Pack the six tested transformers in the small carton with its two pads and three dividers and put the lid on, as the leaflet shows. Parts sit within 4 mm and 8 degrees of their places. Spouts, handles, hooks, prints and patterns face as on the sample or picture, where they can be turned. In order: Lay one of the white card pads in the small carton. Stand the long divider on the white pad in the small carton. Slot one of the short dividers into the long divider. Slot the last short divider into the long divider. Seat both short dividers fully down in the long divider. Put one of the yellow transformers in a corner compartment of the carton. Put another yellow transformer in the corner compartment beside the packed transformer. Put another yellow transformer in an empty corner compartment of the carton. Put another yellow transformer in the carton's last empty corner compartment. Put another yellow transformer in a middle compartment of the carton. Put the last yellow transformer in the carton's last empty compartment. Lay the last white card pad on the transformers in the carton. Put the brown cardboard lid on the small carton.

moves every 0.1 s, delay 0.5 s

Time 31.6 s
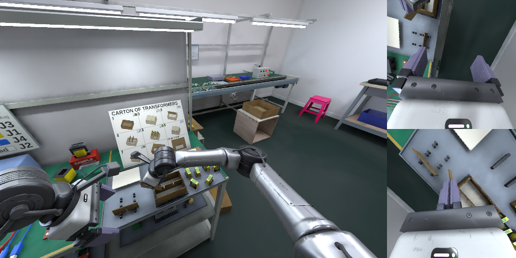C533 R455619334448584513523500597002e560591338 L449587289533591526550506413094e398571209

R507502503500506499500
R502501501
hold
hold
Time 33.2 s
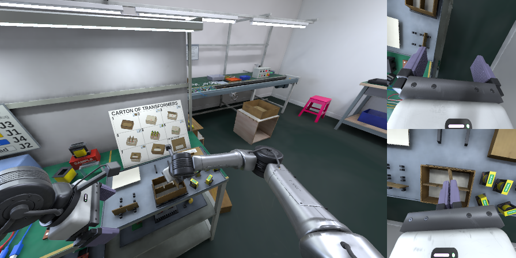C533 R476623346466584542578500563002e573592338 L449587289533591525550506413094e398571209

R501516500
R501512500500500500500
R500507500
hold
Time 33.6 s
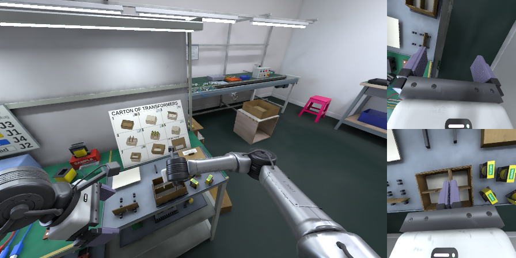C533 R477627346477584549590500543002e568595338 L449587289533591525550506413094e398571209

hold
hold
R500501499500500500490
R500500499500500500510
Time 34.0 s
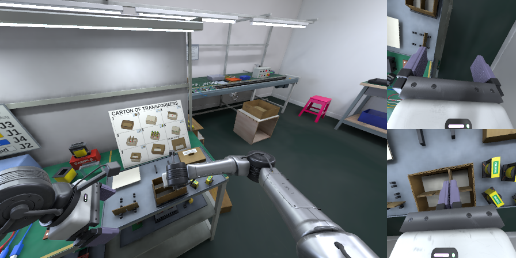C533 R477632346477584549591500542002e568598337 L449587289533591525550507413094e398571209

R500500500500500500507
R500500500
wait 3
R500499500
R500493500
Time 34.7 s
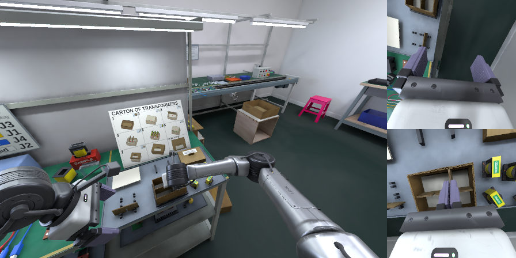C533 R477632346477584549591500541002e568598337 L449587289533591525550506413094e398571209

R498487499500499500500
R488486493500494500500
R476488486500487500500
R468493480500478500500
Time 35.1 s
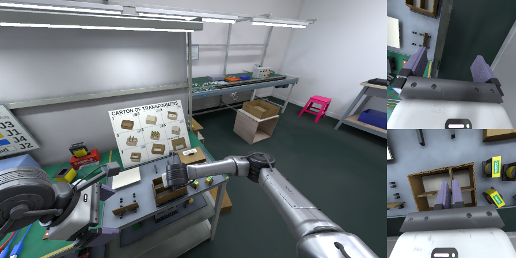C533 R477632346477584549591500542008e568598337 L449587289533591525550506413094e398571209

R466497479500470500500e485496500
R466500479500466499500e486496500
R467501480500465500500e487497500
R467502478499464500500
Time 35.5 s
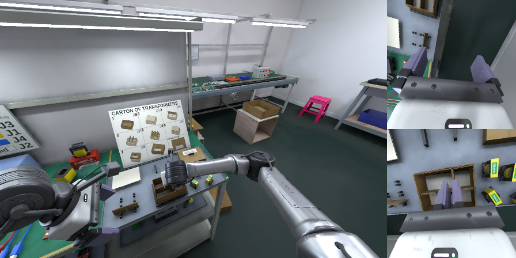C533 R475628345476584549589500545008e566596338 L450587289533591526550506413094e398571209

R468501478500465500500
R469502478500465500500
R470502479500465500500
R471502479500466500500
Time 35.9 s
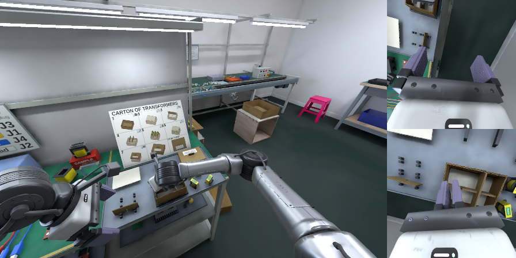C534 R461627337460584535565499576008e559595338 L449587289533591525550506413094e398571209

R473502480500469500500
R478502484500474500500
R484501488500481500500
R491500493500488500500
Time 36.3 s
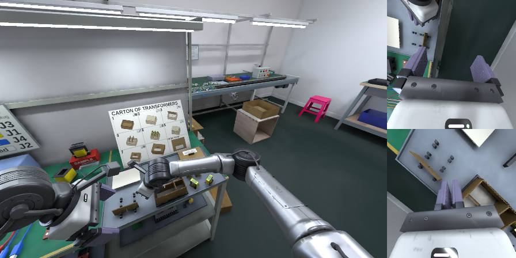C533 R447627327448585510518500598008e552595337 L449587289533591525550506413094e398571209

R496500497500494500500
hold
hold
hold
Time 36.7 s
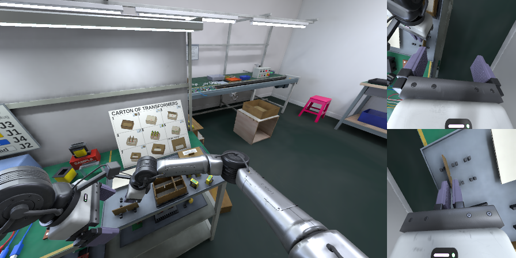C533 R436628319449585486474500596008e541595334 L449587289533591525550506413094e398571209

hold
R497506499
R493511499500501500500
R489516497
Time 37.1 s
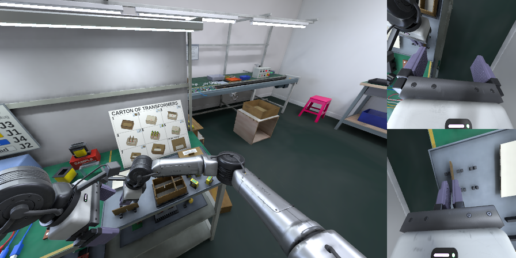C533 R434628317451585480463500593008e537595333 L449587289533591525550506413094e398571209

R488517496
R492513497
R496507498
hold
hold
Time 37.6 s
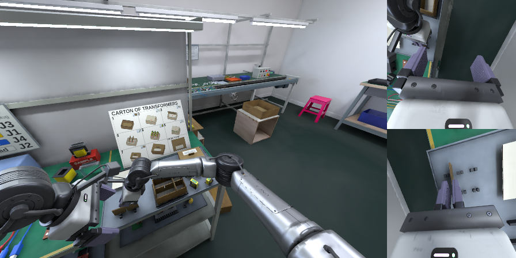C533 R432631317451585481463500593008e536596333 L449587289533591525550506413094e398571209

R500500501500500501497
hold
hold
hold
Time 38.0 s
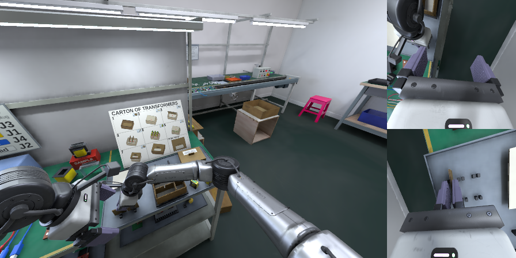C533 R429636316451585481463500593008e533599331 L449587289533591525550506413094e398571209

R500500500500500500497
hold
hold
R500492500500500500504
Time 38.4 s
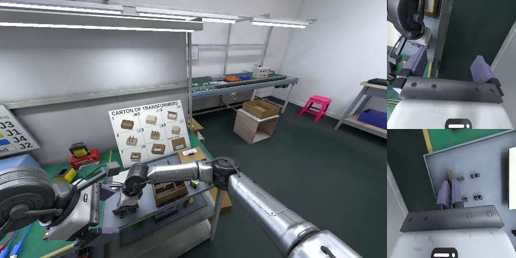C533 R429636316450585481464500593003e533599331 L449587289533591525550506413094e398571209

R501484500500501500500
R506477504500505500500
R514474509500510499500
R524476515500519500500
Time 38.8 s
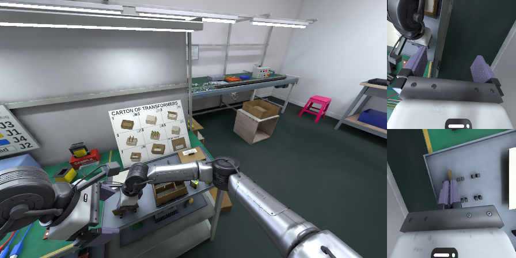C533 R429636316450584481463500593002e533599331 L449587289533591525550506413094e398571209

R531480519500528500500
R535486521500532500500
R535489521500533500500
R536493522500533500500e529493506
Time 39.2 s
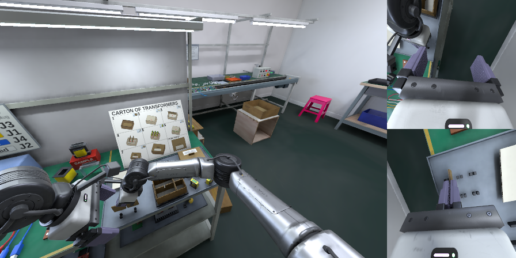C533 R430629317449585483468500595002e534597332 L449587289533591525550507413094e398571209

R537495522500532500500e528493505
R537499522499531500500
R535502520499530500500
R528503516500525500500
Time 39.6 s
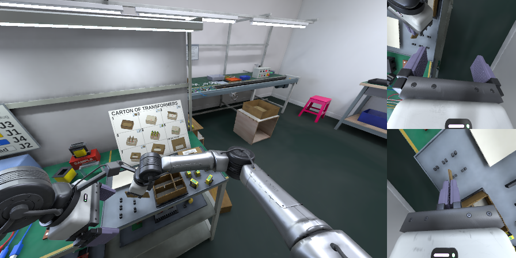C533 R444621325447584505508499600002e546592337 L449587289533591526550506413094e398571209

R520504512500518500500
R511504507500511499500
R505503503500505499500
R501502500
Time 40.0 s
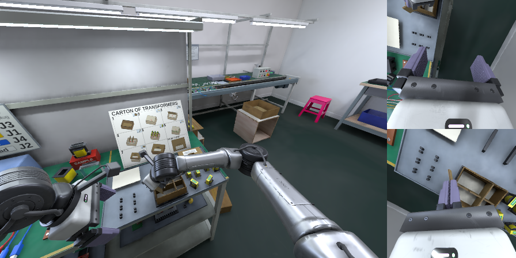C533 R459619334454584528552500585002e559590339 L449587289533591525550506413094e398571209

hold
R500501500500500500500
hold
R500500501
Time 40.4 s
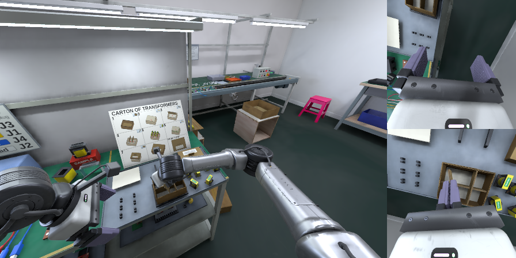C533 R467621339462584538571500570002e564591339 L449587289533591525550506413094e398571209

R499501504
R498503507
R498504506
R499504503500501500500
R500504501500507500500
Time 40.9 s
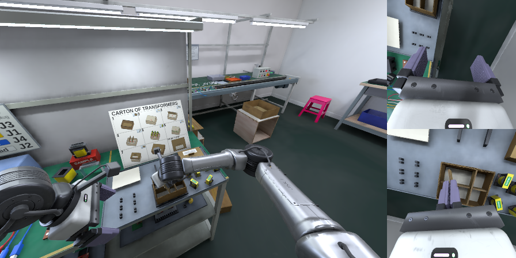C533 R467621339463584538571500570002e564591339 L449587289533591525550506413094e398571209

R501504501500514500500
R501504501500518500500
R501505501500519500500
R501508501500516500500
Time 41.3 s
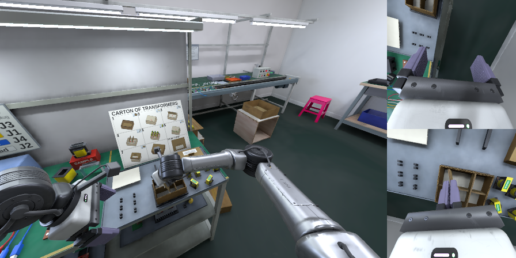C533 R466623341463585538571500570002e564591339 L449587289533591525550506413094e398571209

R501511501501512500500
R501514500500506500500
R500516499
R500515500500500500500
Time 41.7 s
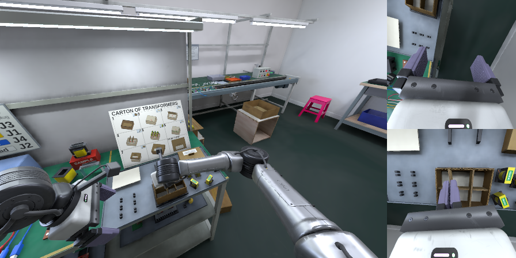C533 R467624342471585545584500554002e560593338 L449587289533591525550506413094e398571209

R500511500e501501500
R500506500
R500503500
hold
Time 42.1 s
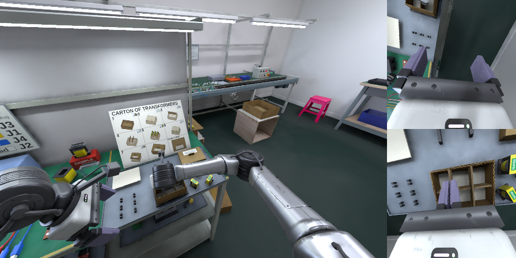C533 R467629342478584549591500541002e557596337 L449587289533591525550507413094e398571209

hold
R500502499500500500490
R500501500500500500510
R500500500500500500507
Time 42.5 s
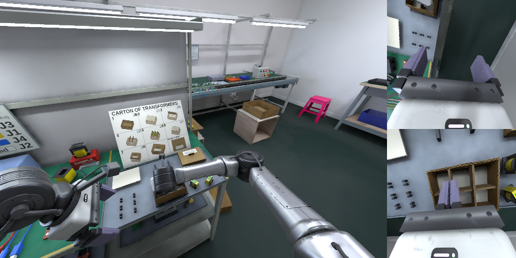C533 R467632342478584549591500541002e557597337 L449587289533591526550507413094e398571209

hold
hold
R500500500
hold
R500500500500500500532
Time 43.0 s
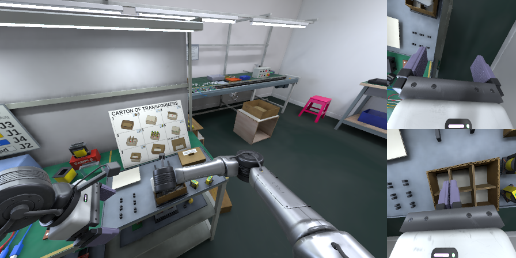C533 R467632342478584549591500541002e557597337 L449587289533591525550506413094e398571209

R500497500
R500495500
R501493501
R504492503
R508494506
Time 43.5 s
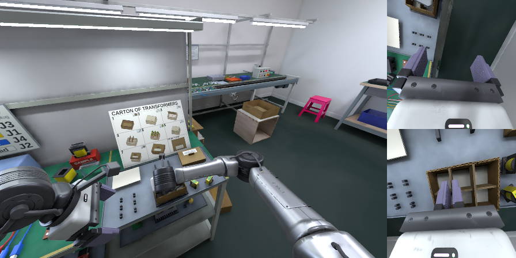C533 R467633342478584549591500541008e557597337 L449587289533591525550506413094e398571209

R510497508
R510501507
R507503505
R503505503
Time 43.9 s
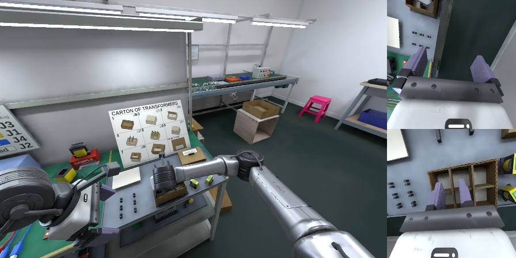C533 R467630342478584549591500541035e557596337 L449587289533591525550506413094e398571209

R501507501
R500509500
R500510500
R500509500
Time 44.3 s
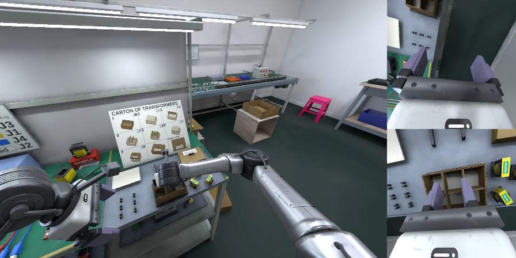C533 R471630345478584549591500541040e561595338 L449587289533591526550506413094e398571209

R500507500
hold
hold
R500503500
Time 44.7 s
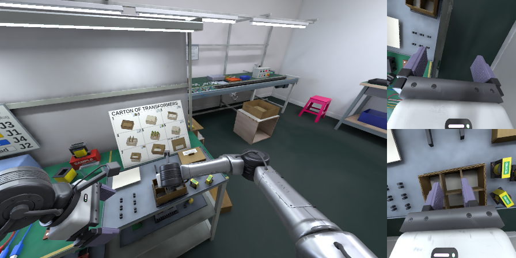C533 R472632345478584549591500541040e562596338 L449587289533591525550507413094e398571209

R500499500
R500494500
R502488501
R512486508
R524488516499500500486
R537495524498501499500
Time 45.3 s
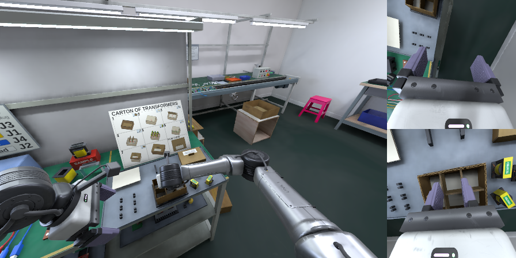C533 R472632345478584549591500541040e562596337 L449587289533591526550507413094e398571209

R544500528
R542503527499501499500e542489497
R534504521499501499500e533491496
R520502514
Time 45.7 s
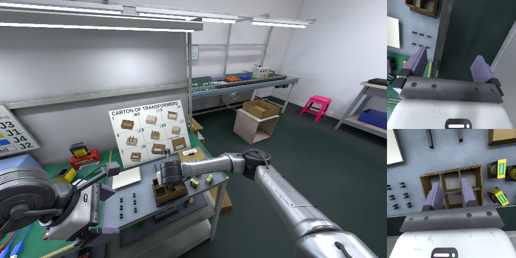C533 R473628347478584549591500541040e564594338 L449587289533591525550507413094e398571209

R509501507
R503501502
hold
hold
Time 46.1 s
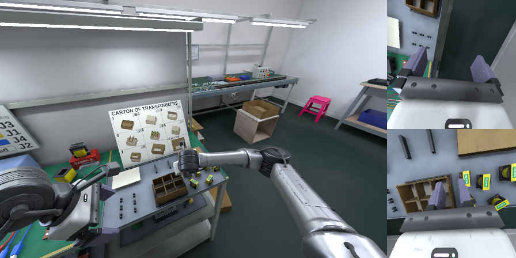C533 R490627357479586547592500540026e581590338 L450587289533591526550506413094e398571209

hold
R498505503
R497510506499499500500
R496515508
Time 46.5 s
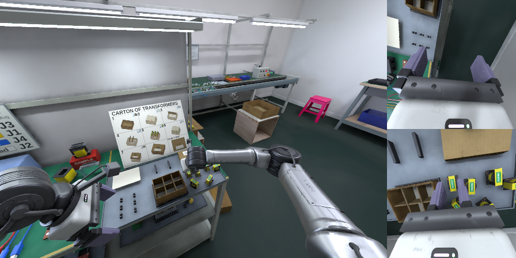C533 R496628361480586547592500540026e587590337 L449587289533591525550506413094e398571209

R496515508
R497512506
R498507504
hold
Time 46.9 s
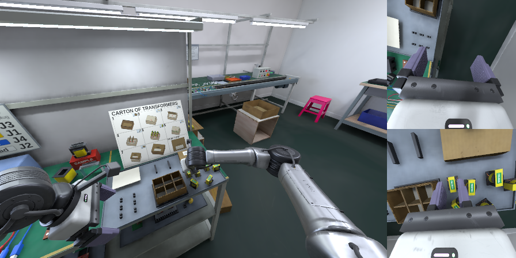C533 R496630362480586547592500540026e587590337 L449587289533591525550506413094e398571209

hold
R500500500500500500488
hold
hold
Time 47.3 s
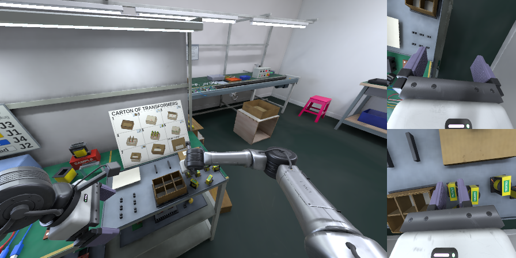C533 R494635365479586546591500540026e585592337 L449587289533591525550506413094e398571209

hold
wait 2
R500498500
R500493500
R500485500
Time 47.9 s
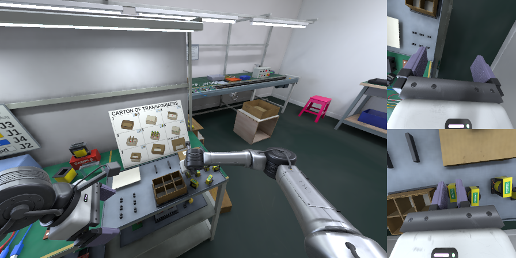C533 R494635366479586546591500540016e585592337 L449587289533591525550506413094e398571209

R497475498
R492467496
R481461490
R469461483
R458470477500499500500e458491506
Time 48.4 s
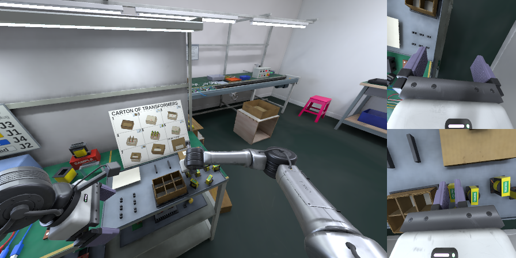C534 R494633365480586546591500540015e585592337 L449587289533591525550506413094e398571209

R453481475e452492504
R451494474
R453506474
R462517479
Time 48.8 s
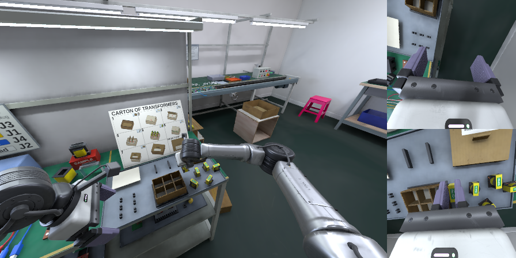C533 R489619362479586546591500540015e581588338 L449587289533591525550506413094e398571209

R473522485
R486518492
R495510497
hold
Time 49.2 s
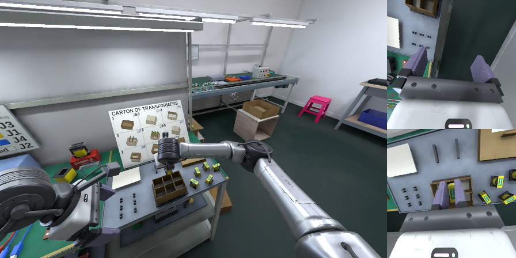C533 R469613352479586546591500541015e561585340 L449587289533591525549506413094e398571209

hold
R500500500
hold
R500501500
